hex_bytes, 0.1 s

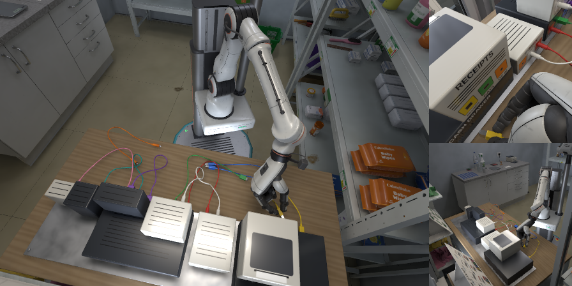R 269 737 233, 50 73 -47, -87 45 -22, 0, tips 22 53 176, 24 80 178, 9 64 89, -14 61 79, -31 59 72. Base. Camera 810, 5 82 57, 100 -5 0

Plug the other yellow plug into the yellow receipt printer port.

8017F77E88A78418A3FFF800800800800800800800800800800800800800800800800800800
